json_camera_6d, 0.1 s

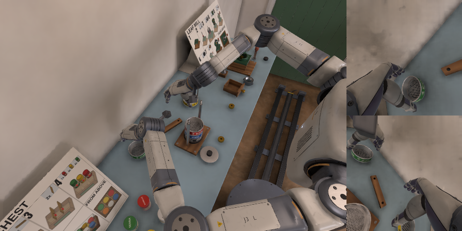R 25 -59 903, 7 52 85, -95 -22 21, 92, tips 15 -7 125, 22 101 125, 4 101 125, -13 101 122, -27 99 105. L -152 115 847, -5 69 73, 77 49 -41, 92, tips 15 7 124, 21 -100 126, 4 -101 125, -12 -101 122, -27 -98 106. Base. Camera 1657, -3 -61 -79
{"right": {"position": [0.025, -0.059, 0.903], "rotation": [-0.300, 0.826, -0.477, -0.951, -0.222, 0.214], "gripper": 0.092, "thumb": [0.015, -0.007, 0.125], "index": [0.022, 0.101, 0.125], "middle": [0.004, 0.101, 0.125], "ring": [-0.013, 0.101, 0.122], "little": [-0.027, 0.099, 0.105]}, "left": {"position": [-0.152, 0.115, 0.847], "rotation": [0.638, -0.536, 0.552, 0.768, 0.491, -0.410], "gripper": 0.092, "thumb": [0.015, 0.007, 0.124], "index": [0.021, -0.100, 0.126], "middle": [0.004, -0.101, 0.125], "ring": [-0.012, -0.101, 0.122], "little": [-0.027, -0.098, 0.106]}, "base": [0.000, 0.000, 0.000]}

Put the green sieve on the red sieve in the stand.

{"right": {"position": [0.036, -0.088, 0.944], "rotation": [-0.250, 0.836, -0.488, -0.966, -0.182, 0.183], "gripper": 0.092, "thumb": [0.016, -0.007, 0.125], "index": [0.021, 0.101, 0.125], "middle": [0.004, 0.101, 0.125], "ring": [-0.013, 0.101, 0.122], "little": [-0.028, 0.100, 0.105]}, "left": {"position": [-0.152, 0.115, 0.847], "rotation": [0.638, -0.536, 0.553, 0.768, 0.491, -0.411], "gripper": 0.092, "thumb": [0.015, 0.007, 0.124], "index": [0.021, -0.100, 0.126], "middle": [0.004, -0.101, 0.125], "ring": [-0.012, -0.101, 0.122], "little": [-0.027, -0.101, 0.104]}, "base": [0.000, 0.000, 0.000]}
